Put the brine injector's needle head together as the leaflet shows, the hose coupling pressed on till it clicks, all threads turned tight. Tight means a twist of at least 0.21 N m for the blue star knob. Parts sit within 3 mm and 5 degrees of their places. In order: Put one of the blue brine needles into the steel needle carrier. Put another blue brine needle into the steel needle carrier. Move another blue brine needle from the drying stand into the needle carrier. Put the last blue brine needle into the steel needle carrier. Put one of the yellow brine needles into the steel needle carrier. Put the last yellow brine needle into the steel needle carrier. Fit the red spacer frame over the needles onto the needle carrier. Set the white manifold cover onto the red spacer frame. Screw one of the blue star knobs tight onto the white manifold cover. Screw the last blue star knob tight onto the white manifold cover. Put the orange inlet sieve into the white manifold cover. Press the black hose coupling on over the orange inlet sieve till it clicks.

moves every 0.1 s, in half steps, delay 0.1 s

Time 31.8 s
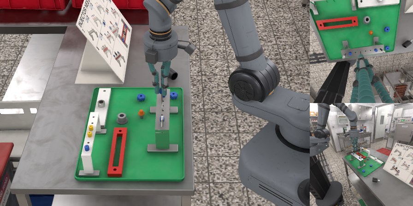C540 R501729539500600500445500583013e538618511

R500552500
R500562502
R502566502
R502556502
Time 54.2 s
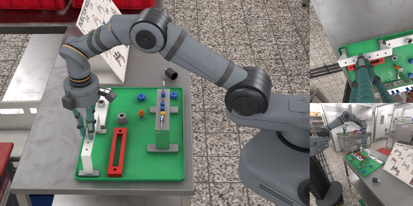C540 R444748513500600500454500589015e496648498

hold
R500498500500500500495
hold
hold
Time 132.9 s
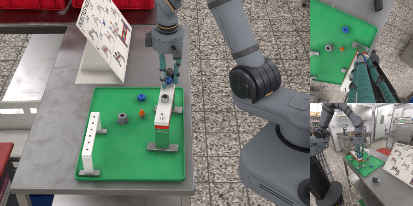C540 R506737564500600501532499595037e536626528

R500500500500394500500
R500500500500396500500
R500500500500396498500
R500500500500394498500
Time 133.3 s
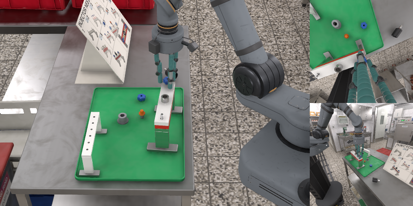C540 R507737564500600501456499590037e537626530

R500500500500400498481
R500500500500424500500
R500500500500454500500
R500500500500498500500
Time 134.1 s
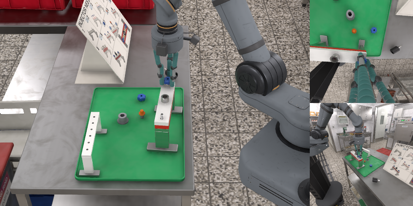C540 R507737564500600500448500586025e537626530

R500500500500604502500
R500500500500604502500
R500500500500606502500
R500500500499606504500
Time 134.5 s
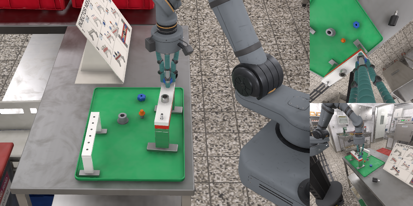C540 R506737564501600500524500597025e536627529

R500500500501606504500
R500500500502604502500
R500500500502604502500e492504486
R500500500502604502500
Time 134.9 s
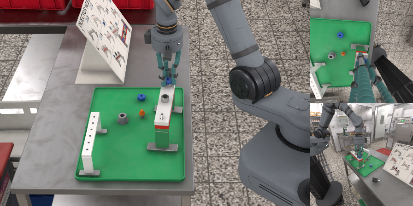C540 R506737564501600500585499552025e534627527

R500500500502606502500
R500500500502606502500
R500500500502604502500
R500500500502604502500
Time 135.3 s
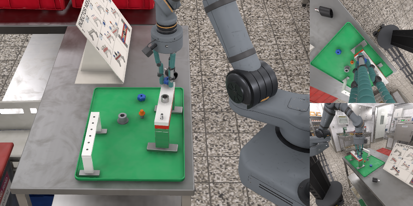C540 R506737564501600500597499477025e533629526

R500500500502606502500
R500500500502606502500
R500500500502606502500
R500500500502604502500
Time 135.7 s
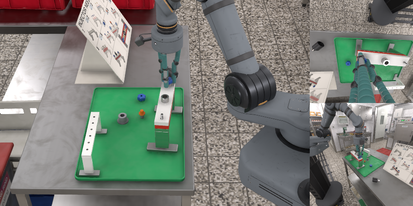C540 R506738564501600500552499415025e532630524

R500500500502604502500
R500500500502606502500
R500500500502606502500
R500500500502604502500
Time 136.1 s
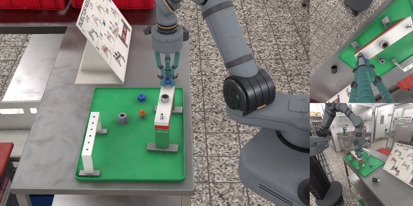C540 R506738564501600500476500403025e531631522

R502500500502604502500
R502500500502604502500
R502500500502598502500
R502500500502562502500
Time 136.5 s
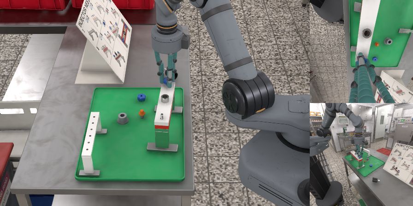C540 R506738564501600500416500446025e531632521

hold
R502500500502504500500
hold
hold
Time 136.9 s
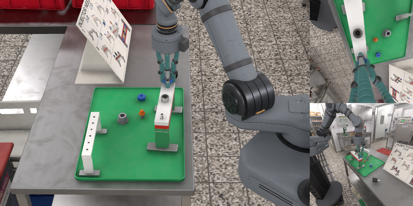C540 R506738564501600500411500455025e531632521

R502500500500490500512
R502500500500478500500
R500500500502446500500
R498500500502412500500
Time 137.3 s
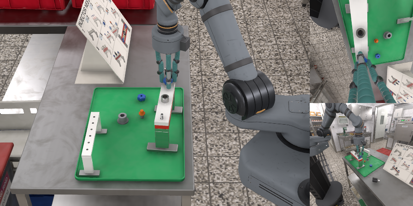C540 R507738564500600500421500438037e531632521

R498500498500396500500
R500500502500394500500
R502500502500396498500
R500500500500396498500
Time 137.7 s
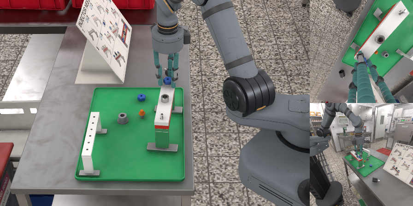C540 R507738564500600500488500401037e532630522

R498500498500396500500
R500500500500394500500
R502500500500396500500
R500500500500396500500
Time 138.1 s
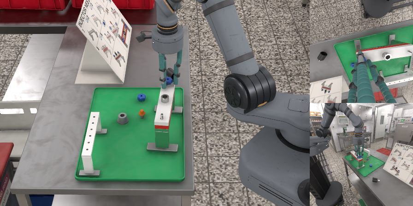C540 R507738564500600500561500421037e533629524

R498500500500396498500
R498500500500396498500
R500500500500396500500
R502500500500394500500
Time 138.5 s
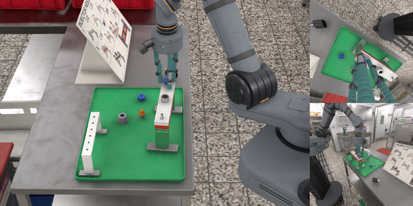C540 R506738564500600501599500487037e534628525

R502500502500394498500
R500500500500396498500
R498500500500396498500
R500500500500396500500
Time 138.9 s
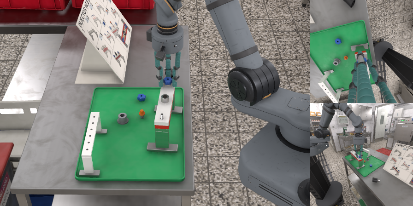C540 R506738564500600501579499561037e535627527

R500500500498396500500
R500500500498394498500e501500504
R500500500500394498500
R498500498500396500500
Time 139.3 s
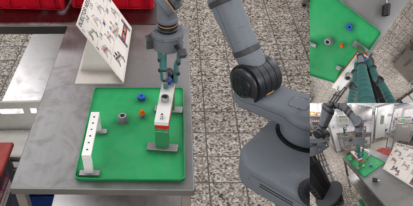C540 R506738564500600500513500599037e536627528

R500500500500396500500
R502500502500396498500
R500500502500396498500
R498500500500400500481
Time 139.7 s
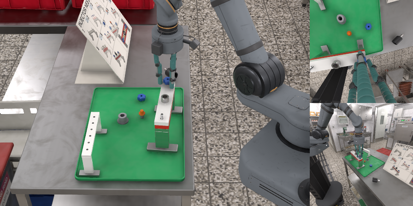C540 R506738564500600500439500579037e537626530

R500500500500424500500
R500500500500456500500
R500500500500498500500
R498500500500540500500
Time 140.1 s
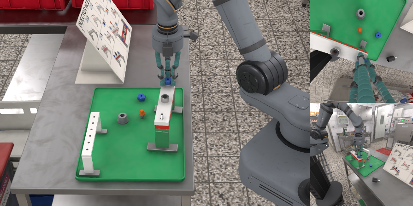C540 R507738564500600500416500554026e538626531

R498500500500574500500
R500500500500596502500
R500500500500604502490
R500500500500604502500
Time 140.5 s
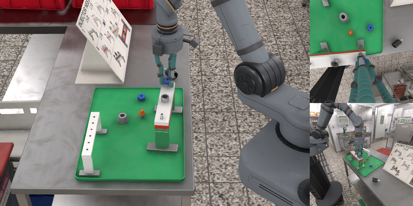C540 R507738564501600500466500594025e537626530

R500500500500606502500
R500500500500606502500
R500500500499604504500
R500500500501604504500
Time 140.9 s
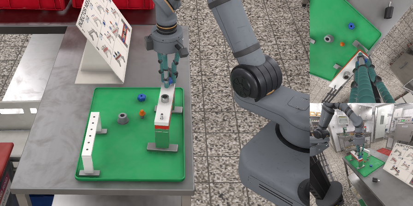C540 R506738564501600500542500591025e535627528

R500500500502606502500
R500500500500606502500
R500500500502604502500
R500500500502604502500
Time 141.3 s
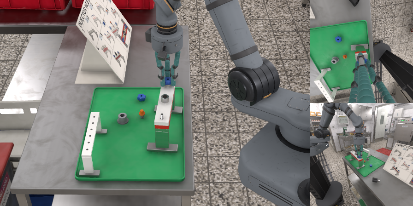C540 R506738564501600500594499535025e534628527

R500500500502606502500
R500500500502604502500
R500500500502604502500
R500500500502604502500
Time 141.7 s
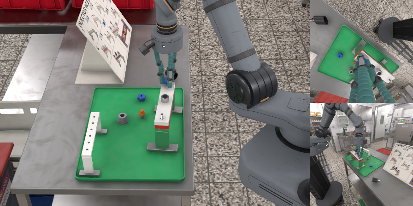C540 R506738564501600500591499458025e533629525

R500500500502606502500
R500500500502606502500
R500500500502604502500
R500500500502604502500
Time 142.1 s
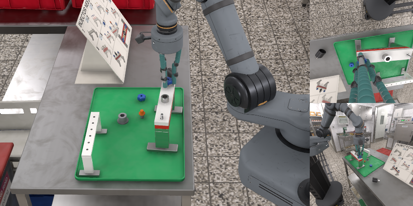C540 R506738564501600500535499406025e532630524

R500500500502606502500
R500500500502604502500
R500500500502604502500
R502500500502604502500
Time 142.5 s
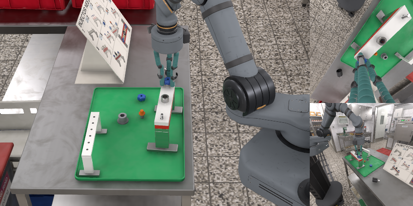C540 R506738564501600500459500409025e531631522

R502500500502606502500
R502500500502598502500
R502500500502562502500
hold
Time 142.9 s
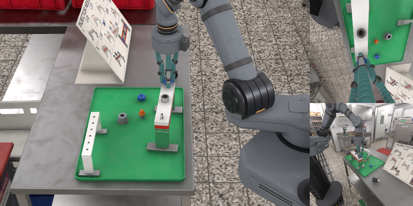C540 R506738564500600500412500453025e531632521

hold
R502500500500500500500
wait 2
R502500500500492500512
R502500500500478500500
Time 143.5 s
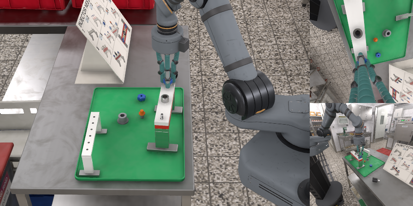C540 R506738564500600500411500454025e531632521

R500500500500444500500
R498500500500412500500
R498500500502398500500
R500500500502396500500
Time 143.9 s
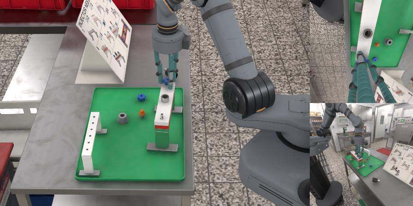C540 R506738564500600500442500418037e532631522

R500500498500394498500
R500500500500394498500e499500504
R500500502500396498500
R498500500500396500500
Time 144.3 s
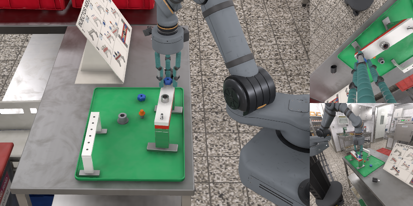C540 R506738564500600501517501401037e532630523

R500500500500396500500
R502500500500396498500
R500500500500396498500
R498500500500394498500
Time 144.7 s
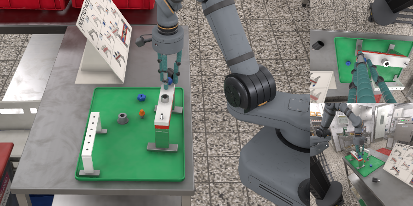C540 R507738564500600501581500442037e533629524

R500500500500394500500
R500500500498396500500
R500500500500396498500
R500500500500396498500
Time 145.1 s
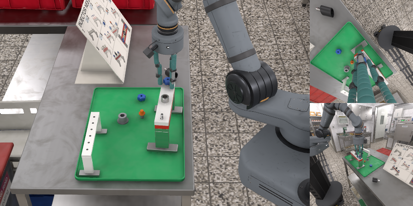C540 R506738564500600500599500517037e534628526

R500500500500396500500
R500500500498394500500
R500500500500394498500
R500500500500396498500
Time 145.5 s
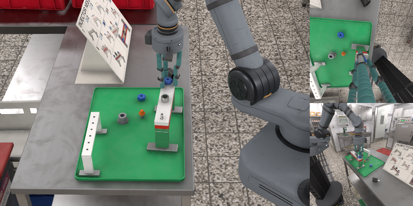C540 R506738564500600500558500582037e535627528

R500500500500396500500
R500500500500396500500
R500500500500396498500
R500500500500394498500
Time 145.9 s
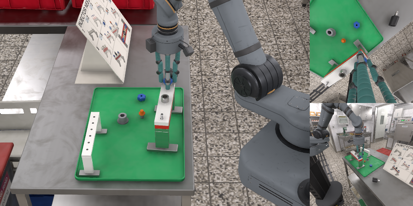C540 R507738564500600501484499599037e537626529

R500500500500394498500
R500500500500400500481
R500500500500424500500
R500500500500456500500
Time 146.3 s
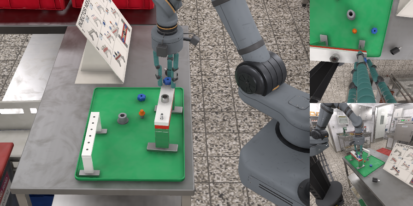C540 R507738564500600501421500561036e538626531

R500500500500500500500
R500500500498540500500
R500500500500574500500
R500500500500596502500
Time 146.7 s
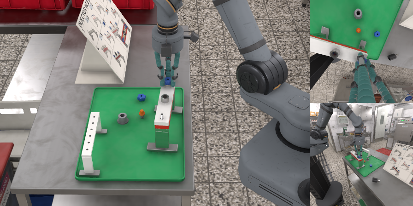C540 R507738564500600500427500568025e538626531

R500500500500606502490
R500500500500608502500
R500500500500608502500
R500500500500606502500
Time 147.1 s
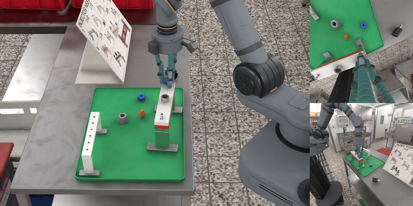C540 R507738564501600501496500600025e536627529

R500500500500606502500e490504486
R500500500499606504500
R500500500501608504500
R500500500502606502500
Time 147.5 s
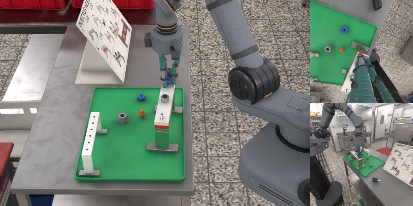C540 R506738564501600500569499573025e534628527

R500500500500606502500
R500500500502606502500
R500500500502606502500
R500500500502608502500
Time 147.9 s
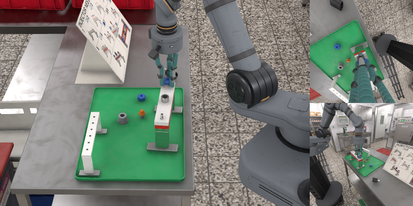C540 R506738564501600500600499502025e533629526

R500500500502608502500
R500500500502606502500
R500500500502608502500
R500500500502608502500
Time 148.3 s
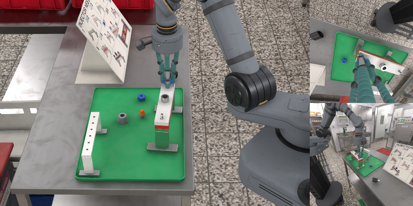C540 R506738564501600500571499430025e532630524

R500500500502606502500
R500500500502606502500
R500500500502608502500
R500500500502608502500
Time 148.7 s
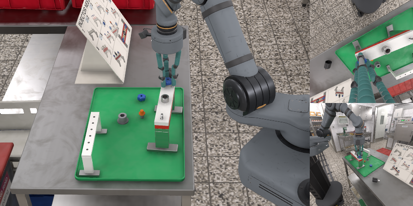C540 R506738564501600500499500400025e531631523

R500500500502608502500
R502500500502600502500
R500500500500566502500
R500500500500528500500
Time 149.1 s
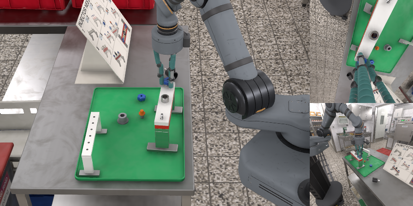C540 R506738564500600500434500425026e531632521

hold
hold
R500500500500504500513
hold
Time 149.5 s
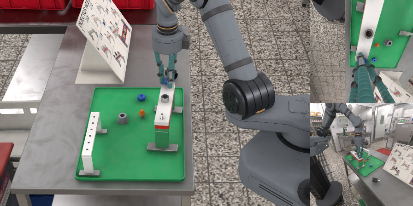C540 R506738564500600500431500428025e531632521

hold
hold
hold
hold
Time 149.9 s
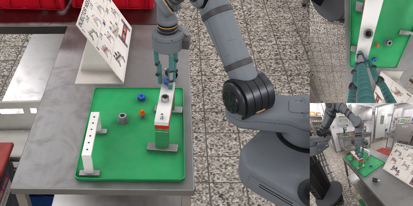C540 R506738564500600500429500429038e531632521

R500470500500494500500
R495440503504480501500
R485442514517448509500
R474464520530418517500
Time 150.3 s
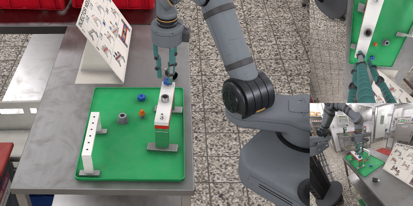C540 R505729566497600505444503417039e534627517

R470484523540404517500
R469494525545406512500
R476500520540428505500
R483502515530450501500
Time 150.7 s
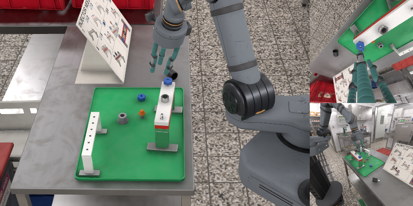C540 R499727570477594526503527404039e538622510

R488502510524462500500
R488502510522464500500
R486502510522462500500
R483506515528444489500
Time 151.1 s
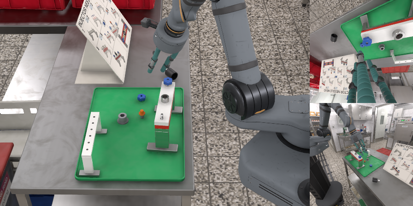C540 R496728573468589534530543415039e539622510

R478512521535426475500
R472518522536414468500
R470520521535412463500
R472524522527410460500
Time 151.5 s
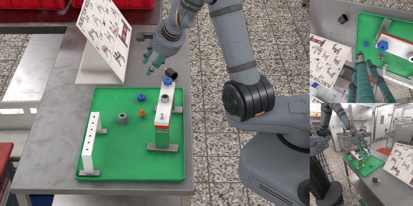C540 R491732577466587536579547460038e536626513

R472530520520410455500
R474546520508408451500
R475560518497410449500
R481580517488420451500
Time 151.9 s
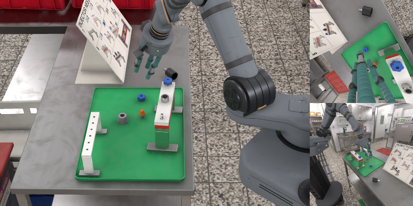C540 R485741581478595522595516526039e528634527

R487594514481432458500
R495582507479458470500
R498558502481484481500
R499530496488496490500
